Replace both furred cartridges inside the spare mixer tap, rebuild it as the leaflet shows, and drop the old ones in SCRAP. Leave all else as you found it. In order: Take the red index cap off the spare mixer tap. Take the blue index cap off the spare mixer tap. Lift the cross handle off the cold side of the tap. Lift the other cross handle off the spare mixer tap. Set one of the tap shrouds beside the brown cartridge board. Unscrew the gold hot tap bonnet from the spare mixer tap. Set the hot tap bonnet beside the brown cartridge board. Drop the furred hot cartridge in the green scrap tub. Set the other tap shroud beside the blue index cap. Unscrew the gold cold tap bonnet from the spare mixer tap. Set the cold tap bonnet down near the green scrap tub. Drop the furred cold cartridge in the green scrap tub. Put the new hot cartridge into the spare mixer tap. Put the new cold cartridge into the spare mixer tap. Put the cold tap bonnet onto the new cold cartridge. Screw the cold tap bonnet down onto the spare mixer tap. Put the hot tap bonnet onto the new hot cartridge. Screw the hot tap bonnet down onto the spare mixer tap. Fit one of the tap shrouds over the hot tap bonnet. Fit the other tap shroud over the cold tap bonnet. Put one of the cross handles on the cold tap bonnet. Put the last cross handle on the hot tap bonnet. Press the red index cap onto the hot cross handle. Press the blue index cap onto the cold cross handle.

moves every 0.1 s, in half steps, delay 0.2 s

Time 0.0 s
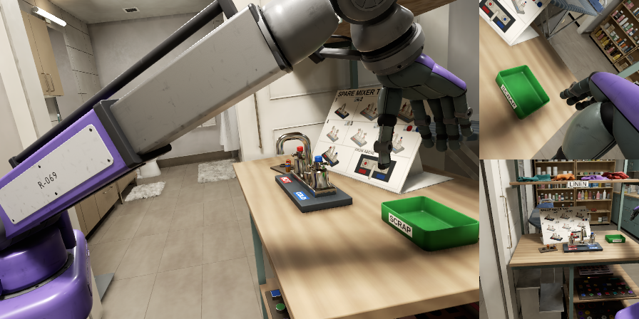C513 R556531346500600500588500548093t515490622i521603619m504605623r487605619l472601598e511490337

R498498500
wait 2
R500500500e500500498
Re500498502
hold
Re498498500
Re498498498
Re498496498
Re498496500
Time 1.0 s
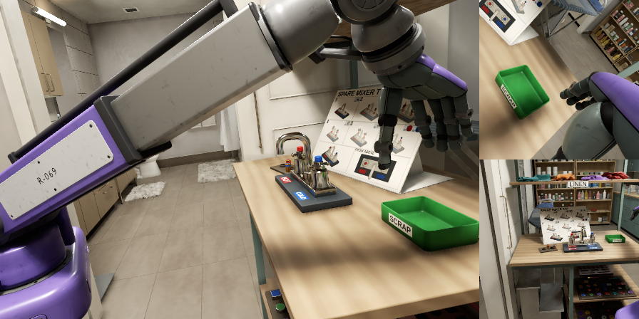C513 R556531346500600500588500548093t515490622i521603619m504605623r487605619l472601598e511490337

Re498498500
Re498496500
Re498496500
R498500500e498498500
Re498498500
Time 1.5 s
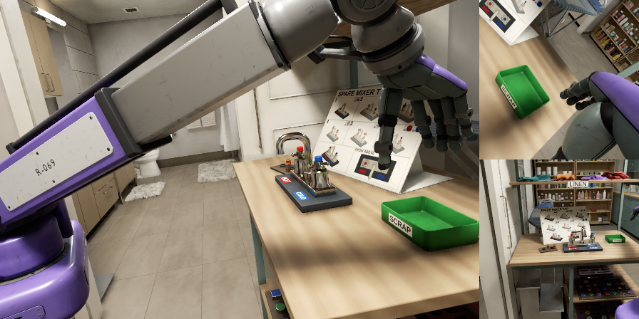C513 R556531346500600500588500548093t515490622i521603619m504605623r487605619l472601598e511489337

Re498494502
Re498494500
Re498494500
Re498494502
Re498494500
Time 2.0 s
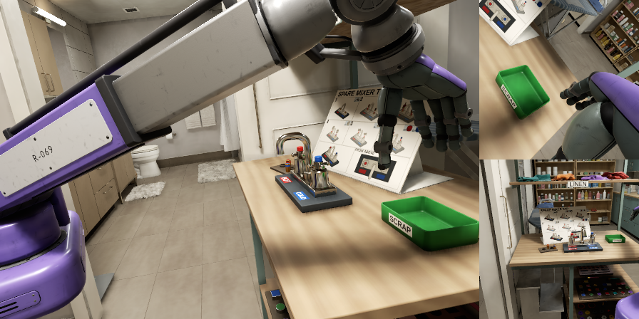C513 R556531346500600500588500548093t515490622i521603619m504605623r487605619l472601598e511488337

Re498494500
Re498494500
Re498494500
Re498494500
Re498494500
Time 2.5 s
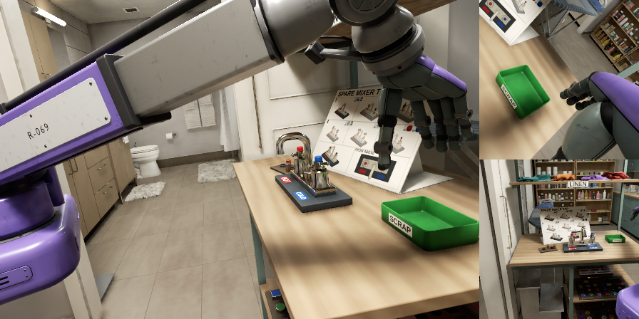C513 R556532346500600500588500548093t515490622i521603619m504605623r487605619l472601598e510487337

Re498494500
Re500494502
Re498492500
Re500494500
Re498492500
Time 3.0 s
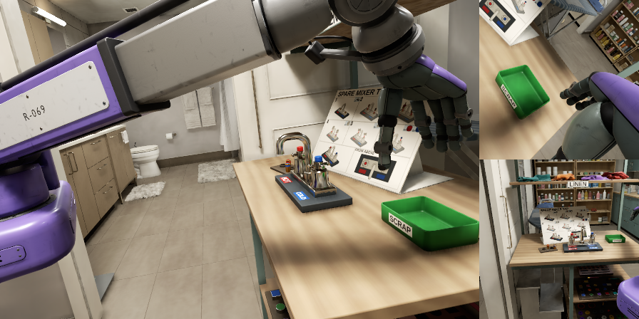C513 R556531346500600500588500548093t515490622i521603619m504605623r487605619l472601598e510486337

Re498492500
Re498492500
Re500494500
Re498492500
Re498492500
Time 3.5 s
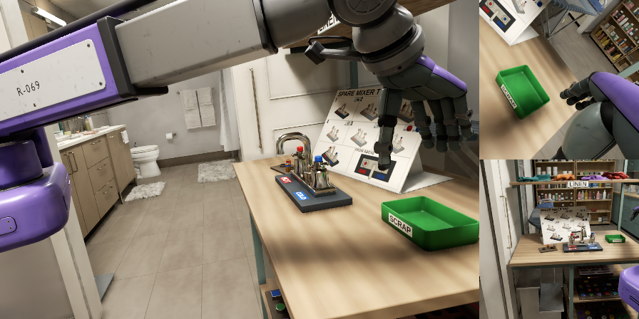C513 R556532346500600500588500548093t515490622i521603619m504605623r487605619l472601598e510484337

Re498492500
R498498500e500494500
Re500494500
hold
Re500496500
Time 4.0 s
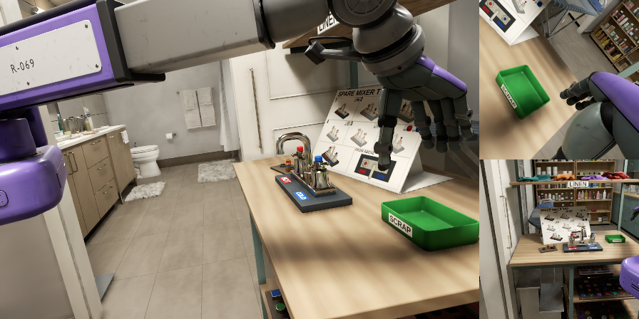C513 R556532346500600500588500548093t515490622i521603619m504605623r487605619l472601598e510482337

hold
R500494500e500494500
hold
hold
R498498500
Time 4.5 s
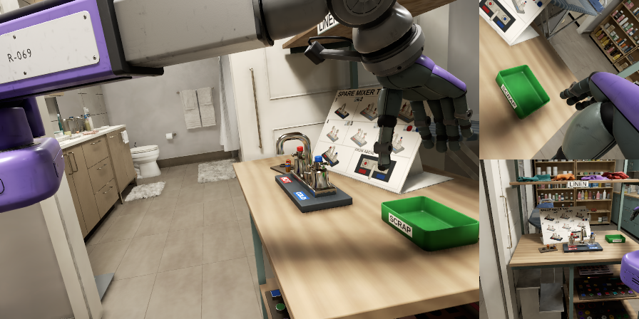C513 R556532346500600500588500548093t515490622i521603619m504605623r487605619l472601598e510482337

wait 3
Ri498500500m500490501r500496501
Ri497500500m500468497r500473503l501488505
Ri495500500m501443480r501445490l504462505
Rm502447469r503438468l508441489
Rm501466473r504454457l509446470
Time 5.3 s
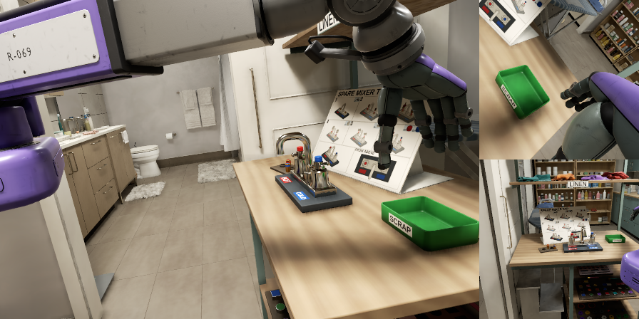C513 R556531346500600500588500548089t515490622i519603619m504584623r487589623l472595602e510481337

Rr502480471l507469472
Rm501494492r501495489l504489480
Rm501497493r500499497
Rr501499497 B502499500
Rr500499495l501500497 B510497500
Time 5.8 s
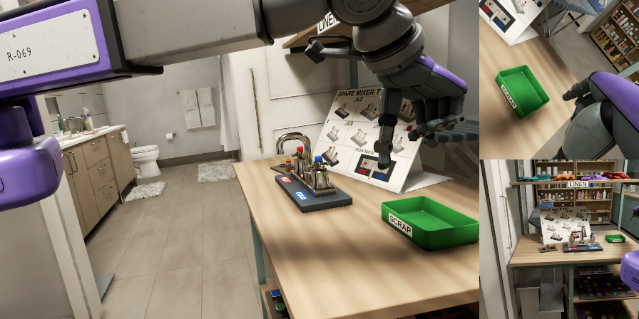C513 R556531346500600500588500548065t515490622i516603619m506537591r491533583l481533575e510481337

Rr500499497 B519494500
B522493500
B514495500
Rr500500499
hold
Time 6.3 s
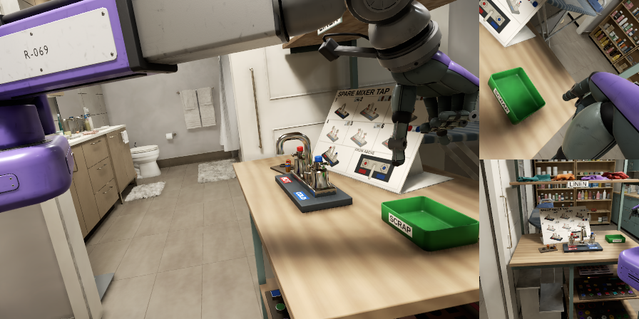C513 R564532348500600500588500548065t515490622i516603619m507537587r491531579l482533570e518481339

hold
hold
hold
hold
hold
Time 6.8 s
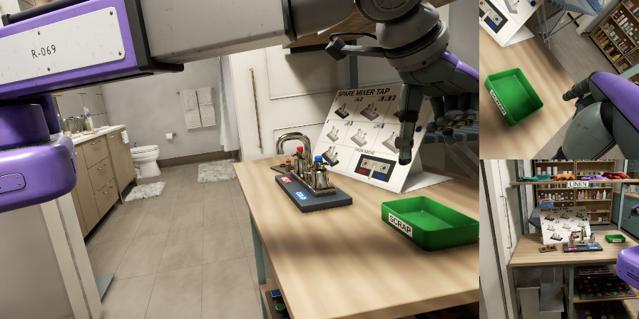C513 R564531348500600500588500548065t515490622i516603619m507536587r491531579l482533570e517481339

R492492529500494500500t500503500i499498501
R486488562500486500500t500506500i499495502
R481482595500484500500t500509500i499492502
R479480610500486500500t500511500i500490503
R477480616500490500500t500511500i500490502
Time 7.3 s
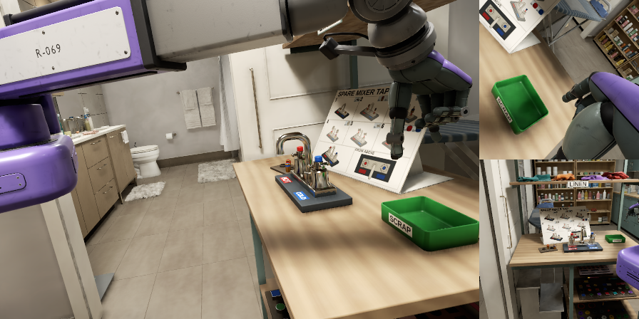C513 R563530355500600500585500553059t515494622i515600620m507536587r491531579l482533570e517480343

R476480618500490500500t500511500i500492502
R476482620502490500500t500510500i500492501
R476484620502492500500t500508500i500491501
R476486618502492500500t500506500i500490501
R476486618502492500500t500505500i500489500
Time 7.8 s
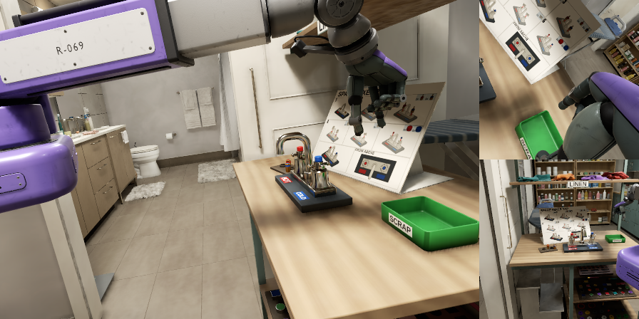C513 R557525387500600500580500561034t515511622i515584623m507536587r491531579l482533570e512476369

R476488620502492500500t500505500i500490500
R476490620502492500500t500505500
R476494620502492500500t500506500
R476496618500492500500t500502499i500493499m500500499
R475500616500492500500t502521494i503474494m500499497r500499496l501499498
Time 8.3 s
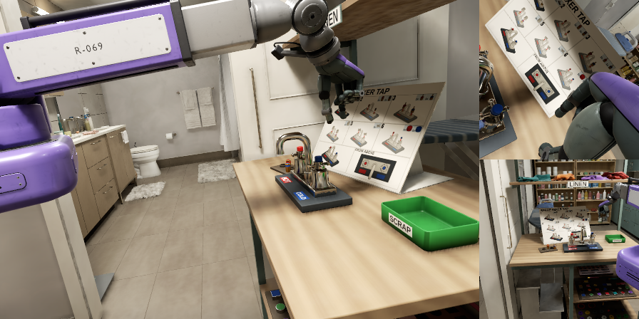C513 R552523414500600500576500565020t515519622i515572623m507536587r491531579l482533570e509475388

R476504618502490500500t500498500i500501500m499500500r500500499l500500501
R475512616502490500500t499498501m500500501l500500501
R475520616502490500500t499493502
R477534612502488500500
R479548602502486500500
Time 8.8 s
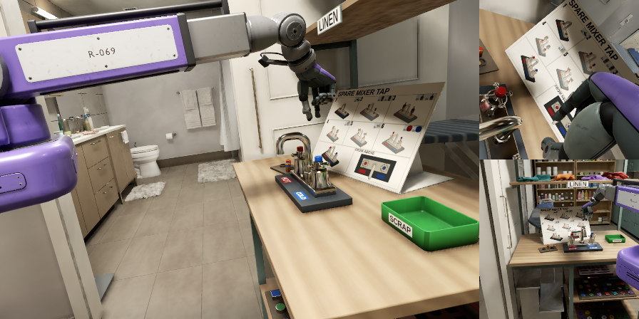C513 R546525446500600499570500571015t515523622i515569623m506536587r491532578l482532570e505476416

R486558573502488500500i500501500
R490560542500490500500
R496540515
hold
R500500498502500500500
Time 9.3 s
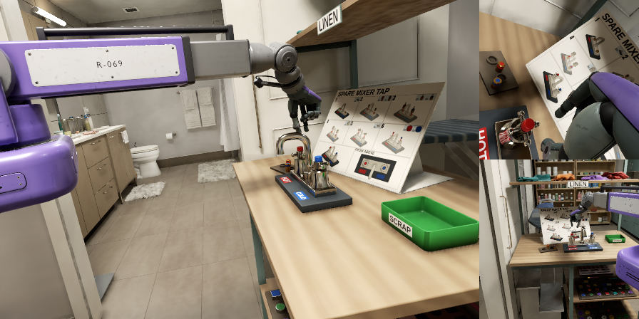C513 R543538462500600499564501577015t515523622i515571623m507536587r491532578l482532570e505487428

hold
hold
R493516507500498500500
R488536516
R487548520
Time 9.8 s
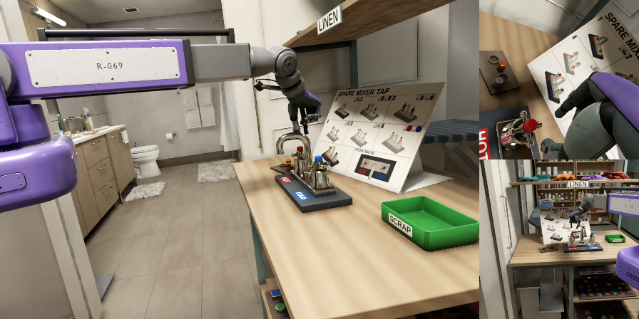C513 R543539462500600500563500577015t515523622i515571623m507536587r491532578l482532570e505488428

R490548515t500501500i500499500
R493540509t500504500i500496500
R497530505
R498516500t500504501i500495500
R500506498t500503500i500495499
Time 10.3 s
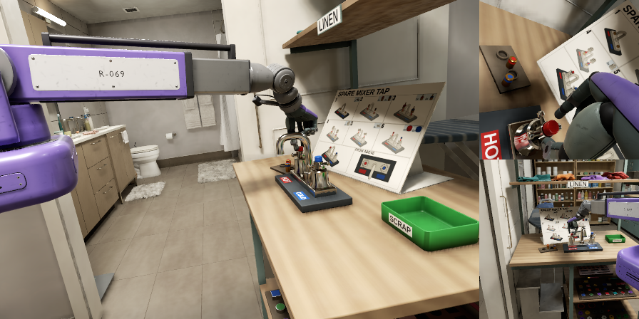C513 R541549466500600500563500578012t515525622i515569623m507536587r491532578l482532570e504496431

Rt500504500i501495499
Rt500505500
Ri500505501
Rt500504500i499507501
Rt500505498i499500500
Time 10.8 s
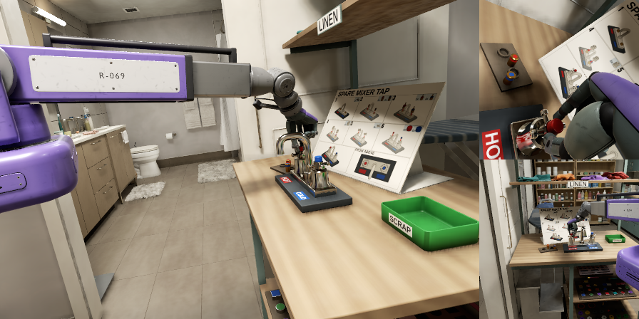C513 R541551466500600500563500578004t515531622i516565622m507536587r491532578l482532570e504498431

Rt502518493i502482496m500499496r500499497l501500498
Rt504529485i505468489m500498496r500499496l502499496
Rt505532482i506469487m500498496r500499496
Rt504533482i505469487m500498496r500499496l502499496
Rm500498496r500499496l501500496
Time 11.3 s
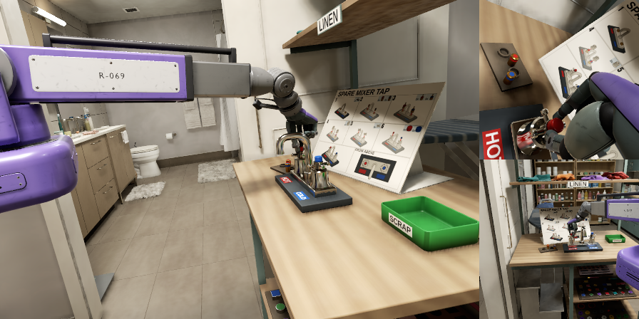C513 R541551466500600500563500578000t516535621i517562622m507535583r491531575l483531567e504498431

R502496498500498500500m500499496r500499496l501499496
Rm500499496r500499496l501500496
Rm500499496r500499496l501500496
Rm500499496r500499496
Rm500499496r500499496l500500497
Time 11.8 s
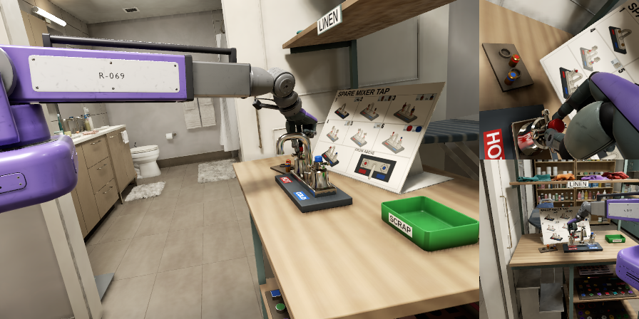C513 R541551466500600500562500578000t517536621i517561622m507533577r492529570l484531560e504498431

Rm500499496r500500496
hold
Rt501517493i502485495m500500499r500500499
Rt499500500i499500500m500501502r500500502l500500501
Rt500499500i500501500
Rm500500502
Rt500501499i501500500
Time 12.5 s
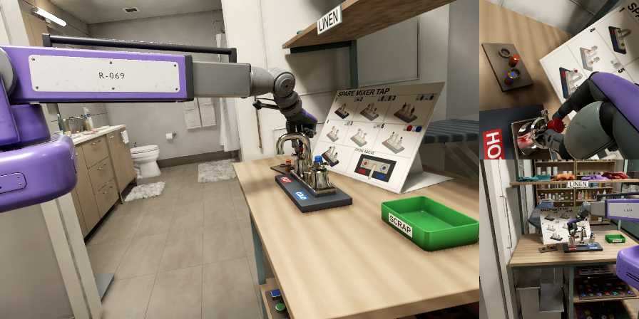C513 R541551466500600500562500578000t517534622i516563622m507532573r492528567l483531557e504498431

Rt500500499
Rt500496499i500505500l500500501
Rt499491500i499510501m500502505r500501505l500500506
Rt498490501i498511501m500503508r500501506l500500508
Rt499494501i499506500r500502506l500500505
Rt499498501i499501500m499502507r500502504l500500503
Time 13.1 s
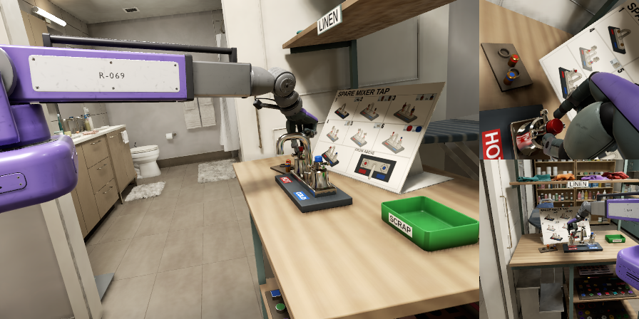C513 R541551466500600500562500578013t516525621i516573623m507533579r492529572l483530563e504497431

Rm499501503r500501503l500501503
Ri499498500m500501503r499501503l499502506
Rt500501500m500501502
Ri500498500l500501502
Rl500501501
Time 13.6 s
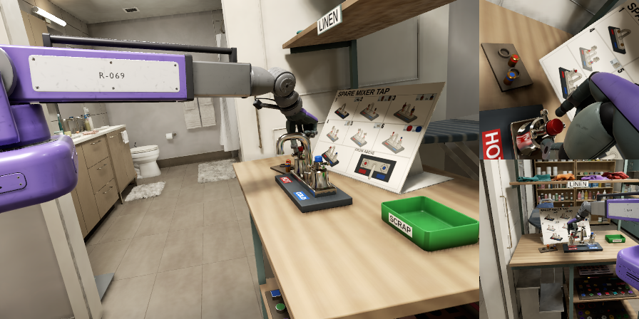C513 R541551466500600500562500578016t515523622i515573623m506536586r491532578l482532570e504497431

hold
Rl500500501
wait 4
R497496496
hold
hold
hold
R500488498
R500478498
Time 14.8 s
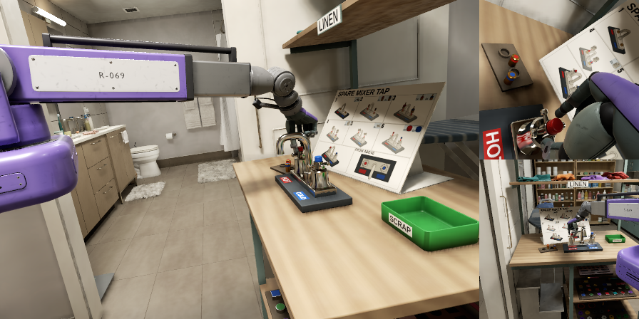C513 R541550466500600500562500578015t515523622i515572623m506536587r491532579l482532570e504497431

R500472498
R500472498
R500474498
R498474498
R498472498
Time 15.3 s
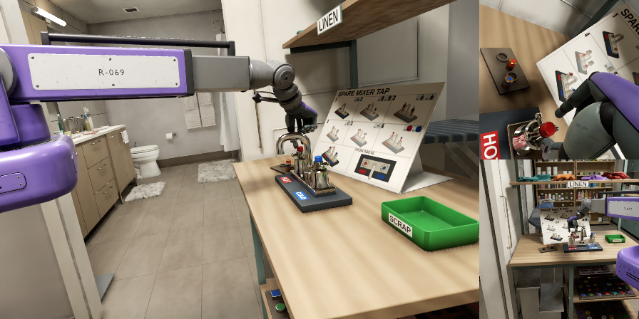C513 R541545466500600500562500578015t515523622i515572623m506536587r491532579l482532570e504493431

R498474498
R500482498
hold
hold
hold
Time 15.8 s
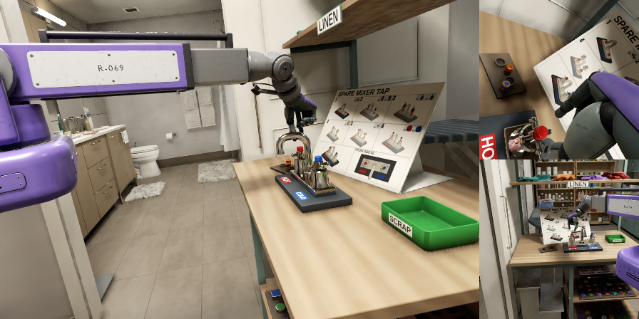C513 R541540466500600500562500578015t515523622i515572623m506536587r491532579l482532570e504489431

R500524498
R500546498t500502500i500494500
R500552498t500505500i501491499
R500540498t500505500
R498524498t499505500
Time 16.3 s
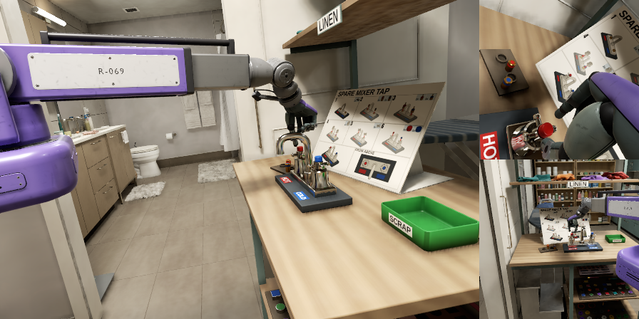C513 R541547466500600500562500578011t515525622i515567623m506536587r491532579l482532570e504495431

R498508498t500505500i499503501
Rt500505500
Rt500505500i499503500
Rt500505500
Rt500505500
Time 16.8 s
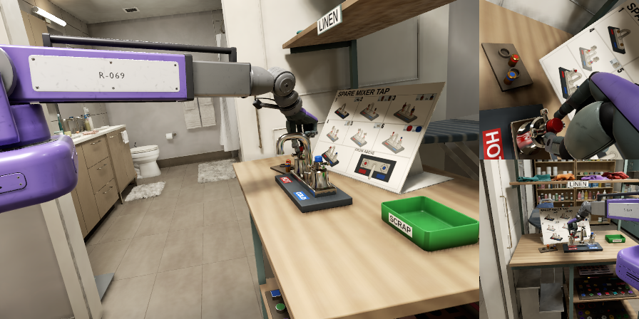C513 R541551466500600500562500578004t515533622i515568623m506536587r491532579l482532570e504497431

Rt501508497i502490499m500500499r500499498
Rt502519491i503478494m500499496r501499496l501500497
Rt504530483i506467488m500498496l502499496
Rt505533481i507465486m500498496r500499496
Ri506467486m500498496r500499496l501499496
Rm501498496r500499496l501499496
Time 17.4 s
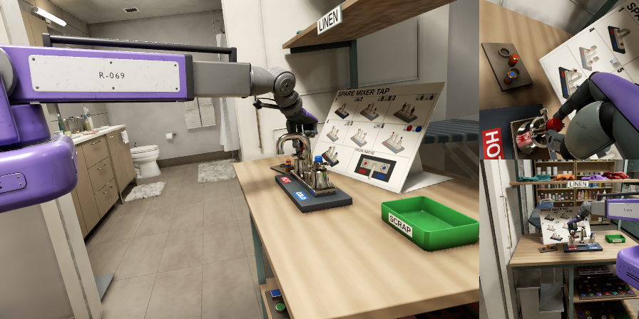C513 R541551466500600500562500578000t514536621i516563622m506535583r492531576l483531567e504497431

Rm501499496r500499496
Ri506467486m500499496r500499496l501500496
Rm500499496r500499496l501500497
Rm500499496r500499496l501500497
Rm500499496r500499496l500500498
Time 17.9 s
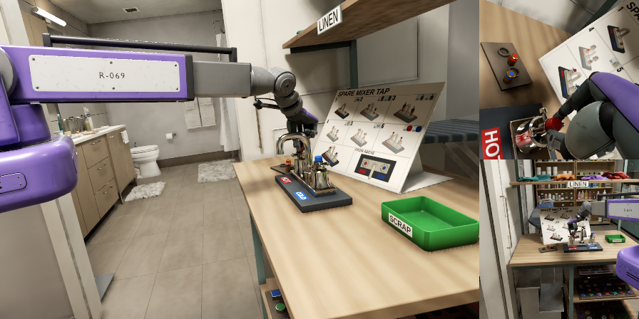C513 R541551465500600500562500578000t514536621i516562622m507532576r492529569l484530560e504497431

hold
Rm500500497r500500496l500501499
Rt503517493i503483495m500500499r500500499
Rt501500500i501500500m500500501r500500501l500500501
Rt500499500i500501500m500500502r500500502
hold
Rt500500499i499500500
hold
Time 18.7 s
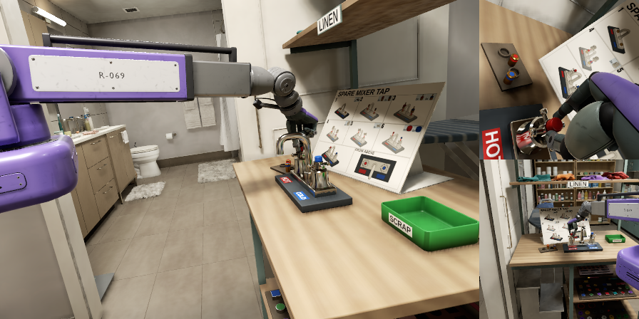C513 R541551466500600500562500578000t514534622i516565623m507532574r492528568l483530558e504497431

Rt501496499i500504500m500500501l501500501
Rt501489500i500510500m500501503r500501504l500500502
Rt501489500i500509500r499502506l499501508
Rt501493501i500505500m499503509r499502506
Rt501498501i500500499r499502506l499501507
Ri500498500r500501503l500501502
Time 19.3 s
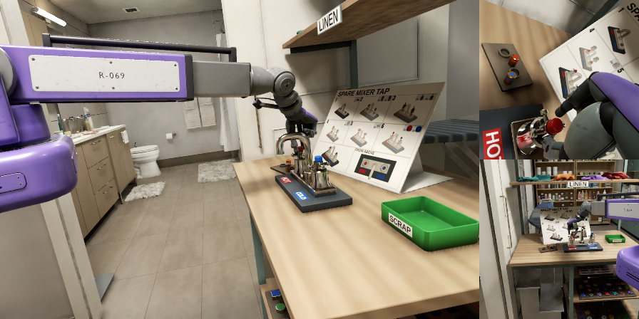C513 R541550466500600500562500578016t515523621i515574623m507533578r491530574l482531565e504497431

Rt500501500m500501503r500501502l500501502
Ri500498500m500501503l500501504
Rm500501503r500500501
Rm500501502l500500502
Rl500500501
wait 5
R500488498
R500478498
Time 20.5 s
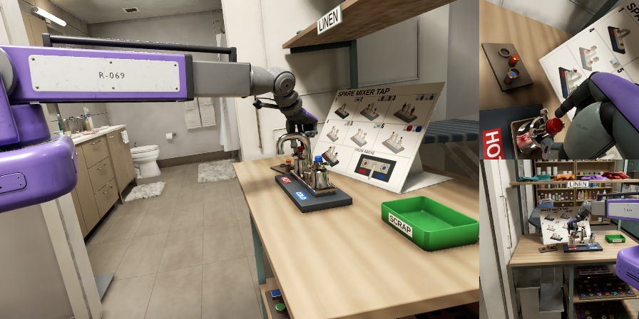C513 R541550466500600500562500578015t515523622i516571623m506536587r491531578l482532570e504497431

R500472498
R500472498
R500474498
R498474498
R498472498
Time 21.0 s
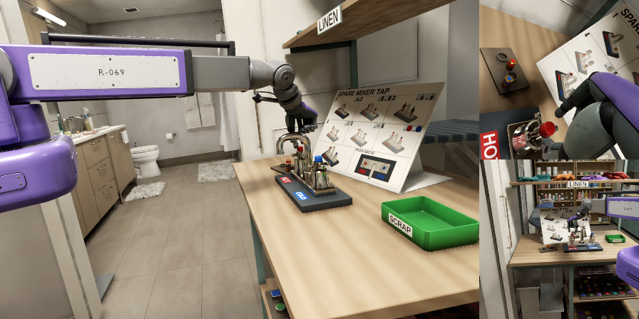C513 R541545466500600500562500578015t515523622i516571623m506536587r491531578l482532570e504493431

R498474500
R500482500
hold
hold
hold
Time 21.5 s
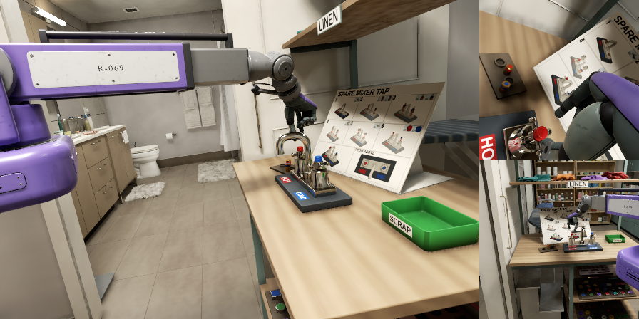C513 R541540466500600500562500578015t515523622i516571623m506536587r491531578l482532570e504489431

R500524498
R498546498t500501500i500502500
R498552498t500505500i500498500
R498540498
R500524498t499505500i499498500
Rt499504500i499498500
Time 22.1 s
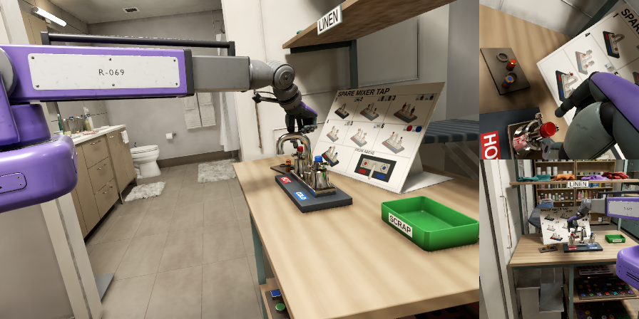C513 R541547466500600500562500578014t515525622i516572623m506536587r491531578l482532570e504495431

Rt500504500i500498500
Rt500504500i500497500
Rt500504500i500497500
Rt500504500i500497500
Rt500499500i500496500
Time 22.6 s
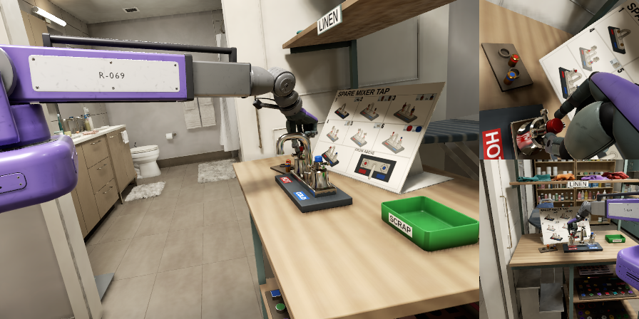C513 R541551466500600500562500578005t515532622i515568623m506536587r491531578l482532570e504497431

Ri501495500
Ri501495499
Rt502513495i502488497m500499498r500500498l501500499
Rt503527489i504475492m500498496r500499496l501500497
Rt505535482i506465485m500498496l502499496
Rm500498496r500499496l502499496
Rm500498496r500499496l502500496
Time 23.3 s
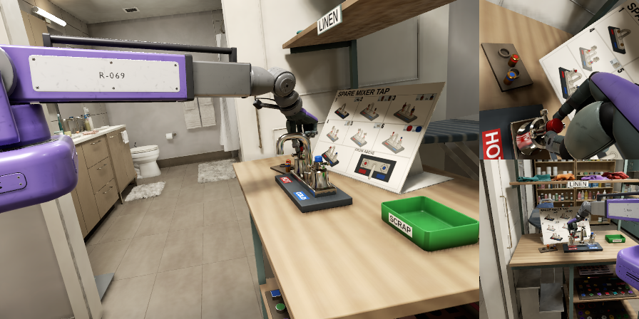C513 R541551466500600500562500578000t515534621i516562622m506535584r491531576l482532568e504497431

Ri506466485m501498496r500499496l501499496
Rm501499496r500499496l501499496
Rm500499496r500499496l500499496
Rt508532482m500499496r500499496
Rm500499496r500499496l500500498
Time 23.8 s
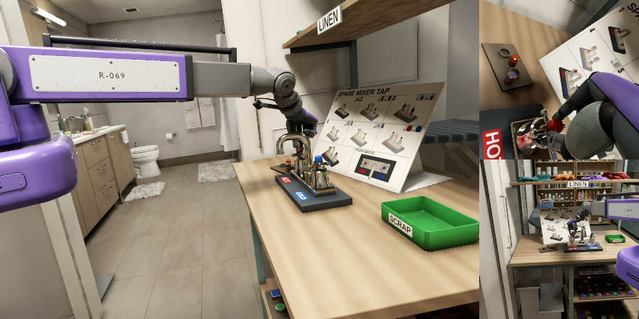C513 R541551466500600500562500578000t513535621i516562622m507532579r492529572l484530562e504497431

R499494496m500499496r500499496l500501498
R499490496
R500486498m500500497r500500496
R498484498
R498488498
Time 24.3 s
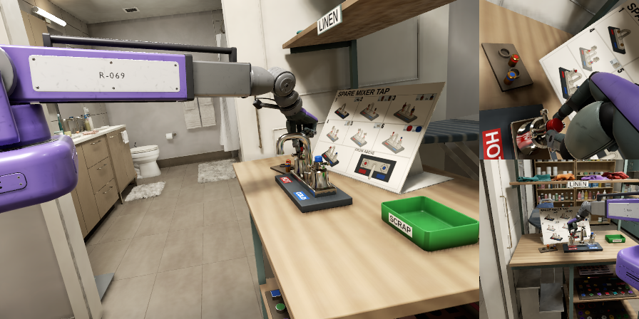C513 R541550466500600500562500578000t515535621i516562622m507531573r492528567l483531557e504497431

Rt502531483m500501498r500501498l501500500
hold
hold
R498490498t500527487i505471489r500500498
R498484498t500523489i505474491
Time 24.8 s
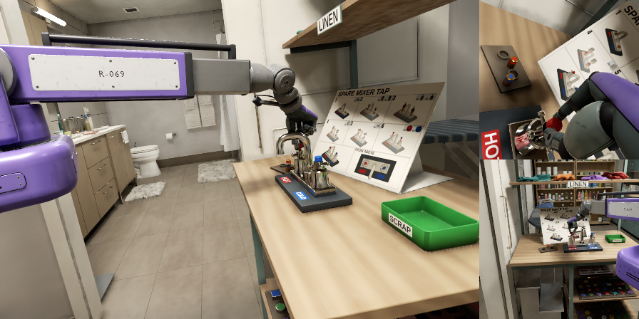C513 R541549466500600500562500578000t518536621i516562622m507532570r492529565l483531556e504496431

R500484498t499521491i504476492
R500492498t500520492i504478493
Rt499519492i503480494
Rt501518492i501481494
Ri501482494
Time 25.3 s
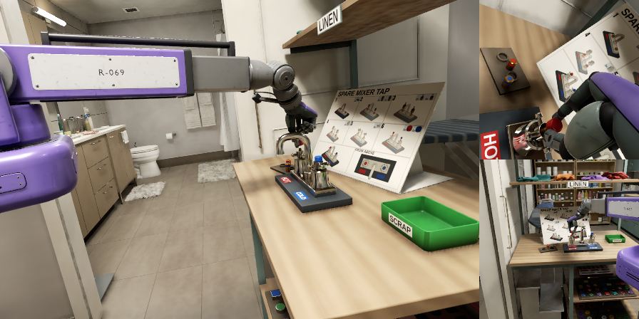C513 R541546466500600500562500578000t515535622i518562622m507532570r492529564l483531556e504494431

R489498512t503517493i503484495
R472494532t503516494i503485496
R451502557t502515494
R438518575500502500500t501514495
R431536586i501485496
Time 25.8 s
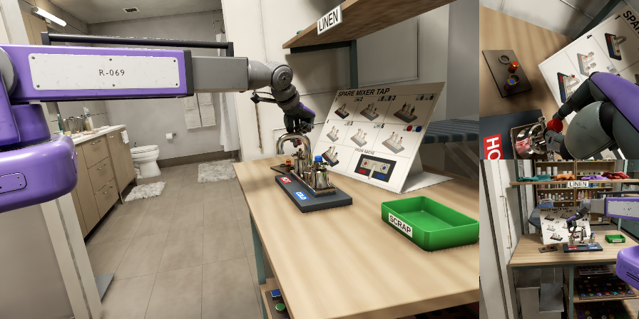C513 R538546470500600500562500578000t515534621i517562622m507532570r492529564l483531556e500494436

R431544586
R431548584502500500500
R431552584
R432554582
R434556582
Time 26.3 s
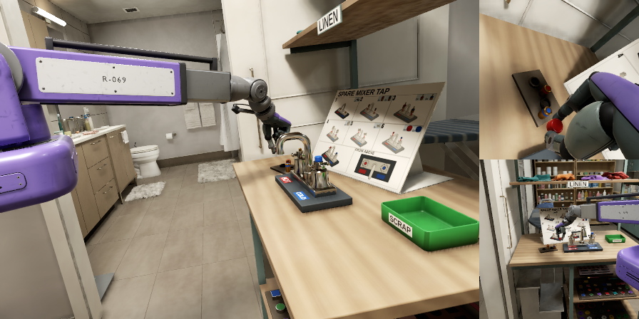C513 R521556491500600500563500578000t515534622i516562622m507532570r492529564l483531556e486503454

R436558577
R440560575
R451556559t502514495i502487497
R469548539
R484532516t501507498i501493499r500500499
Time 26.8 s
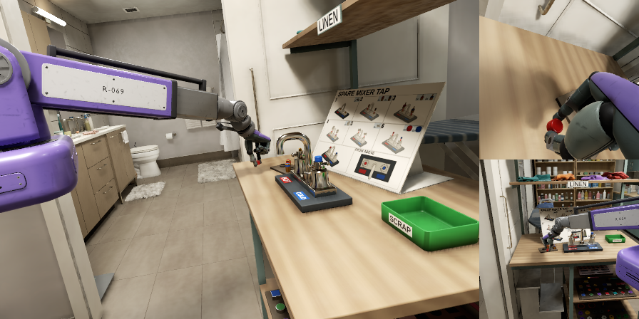C513 R506571511500600500563500578000t515534622i516562622m507532570r492529564l483531556e474515470

R494516503t499500500i500501500r499500500l499500500
Rt499500500r500500499l500500499
Rt499500500i500501500r500500499l501500500
Rt500499500r501500500l501500500
Rt500498500i500501500
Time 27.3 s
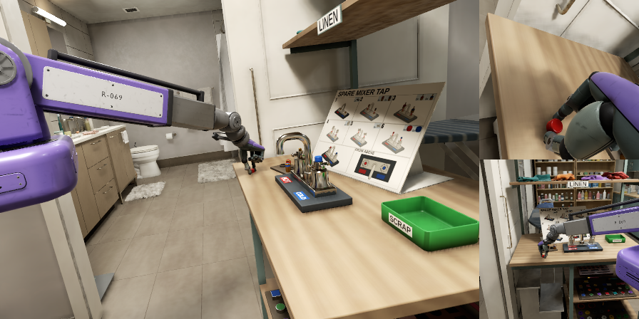C513 R503577514500600500563500578000t515533622i516564622m507532570r492528564l483531556e473519472

Rt499494500i499504501m500500501r500500501l500500501
Rt499489500i499509501m500500503r499500504l500499505
Rt499488500m500502511r499502509l499500507
Rt500489500i500504500m500501507l500500508
Rm499503511r500501505l499501509
